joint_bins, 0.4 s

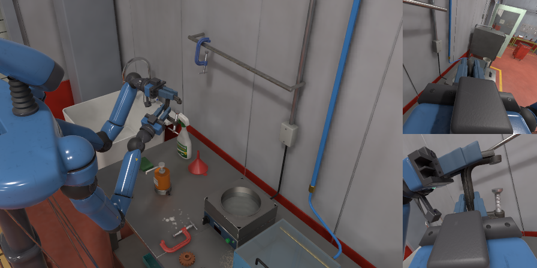R joints -37 18 111 -43 -24 46, 611 103 519, 89 31 34, 40 -90 -20, 21. L joints 8 42 103 79 -85 -32, 632 70 597, 33 -94 -3, -94 -33 2, 16. Torso joints 761. Camera -171 -1164 1437, 50 64 -58, 79 -61 1

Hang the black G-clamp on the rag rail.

128 128 127 125 129 132 104 128 128 128 128 128 128 0 128
